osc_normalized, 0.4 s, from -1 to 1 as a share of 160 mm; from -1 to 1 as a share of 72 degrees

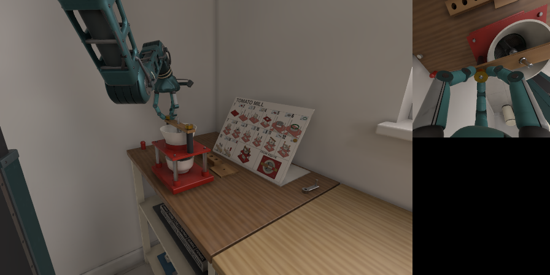R 272 489 234, 0 0 -100, -57 -82 -1, 24, tips 0 -21 153, 17 10 153, -18 10 154. Base. Camera 166 -354 420, 28 91 -32, 95 -30 -1

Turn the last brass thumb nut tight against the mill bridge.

[-0.002, 0.000, -0.010, 0.001, -0.002, -0.224, 0.93, 0.000, 0.178, -0.087, -0.180, -0.101, -0.142, 0.184, -0.109, -0.158, 0.000, 0.000, 0.000]
